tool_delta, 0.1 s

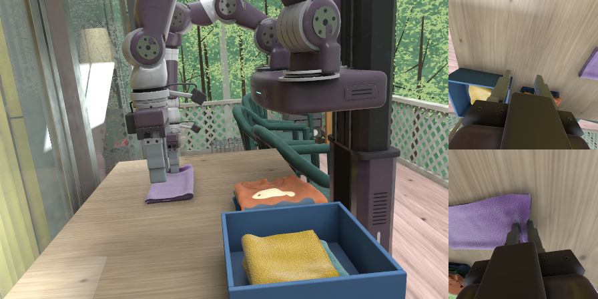R -197 356 1126, 2 98 -19, -8 19 98, 20. L -138 198 624, 0 100 1, -8 0 100, 52. Base. Camera 373, -2 26 97, 100 8 0

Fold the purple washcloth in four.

R500497502500500500495 L500500500 B500500500
